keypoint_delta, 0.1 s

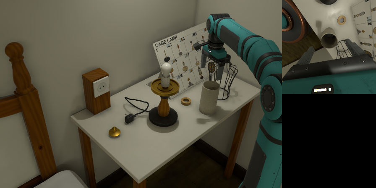R 319 708 1138, -1 100 -1, -44 0 90, 104. Camera 938, 0 59 81, 100 -1 0

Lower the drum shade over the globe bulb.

R515537503512501508492501497
